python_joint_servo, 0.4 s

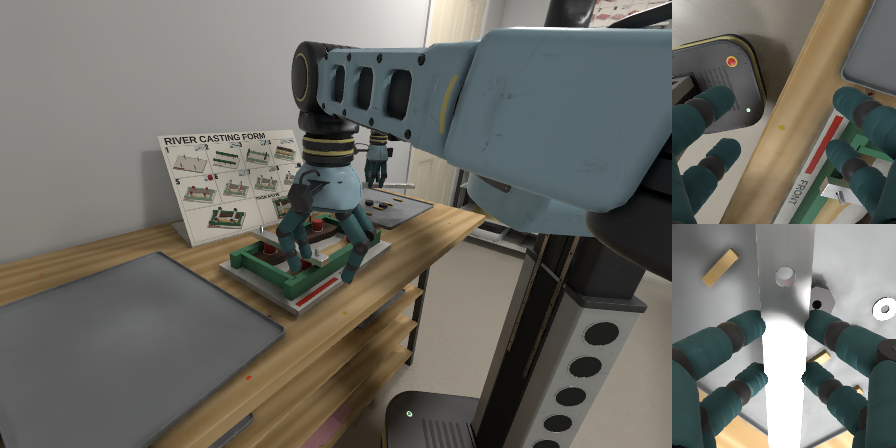R joints 63 110 -73 124 93 -78 92, 310 -453 101, 1 0 -100, 23 -97 0, 19, tips 19 -17 130, 19 18 131, -19 18 131, -19 -17 130. L joints 97 66 -88 123 -83 95 44, 394 236 172, 0 0 -100, 98 -22 0, 56, tips 19 36 131, 19 -36 131, -19 -36 131, -19 36 131. Torso joints 705. Base. Camera 351 587 376, 8 -92 -39, -99 -10 4
right.servo_j([1.105, 1.923, -1.271, 2.169, 1.618, -1.361, 1.601])
right.gripper.move(0.019)
right.move_thumb(0.019, -0.017, 0.130)
right.move_index(0.019, 0.018, 0.131)
right.move_middle(-0.019, 0.018, 0.131)
right.move_ring(-0.019, -0.017, 0.130)
left.servo_j([1.693, 1.160, -1.539, 2.152, -1.451, 1.665, 0.776])
left.gripper.move(0.056)
left.move_thumb(0.019, 0.036, 0.131)
left.move_index(0.019, -0.036, 0.131)
left.move_middle(-0.019, -0.036, 0.131)
left.move_ring(-0.019, 0.036, 0.131)
torso.move(0.705)
base.move(0.000, 0.000, 0.000)

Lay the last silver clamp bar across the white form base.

right.servo_j([1.121, 1.724, -1.148, 2.259, 1.611, -1.501, 1.327])
right.gripper.move(0.004)
right.move_thumb(0.019, 0.013, 0.113)
right.move_index(0.019, -0.026, 0.098)
right.move_middle(-0.019, -0.027, 0.097)
right.move_ring(-0.019, 0.027, 0.097)
left.servo_j([1.693, 1.162, -1.539, 2.153, -1.451, 1.664, 0.776])
left.move_index(0.019, -0.037, 0.131)
